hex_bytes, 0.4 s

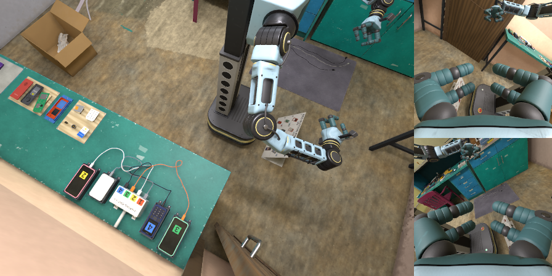R 545 844 367, 45 29 85, 71 46 -53, 26, tips 19 -21 109, 19 21 109, -19 20 109, -19 -21 109. L 754 842 774, -44 28 -85, -84 -46 29, 26, tips 19 21 109, 19 -21 109, -19 -21 109, -19 20 109. Base. Camera 1774, -1 95 32, 100 1 0

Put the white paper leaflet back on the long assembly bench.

6818CB884800800800C4680080080080080080080080080080080080068272A887800800800C44800800800800800800800800800800800800800800800
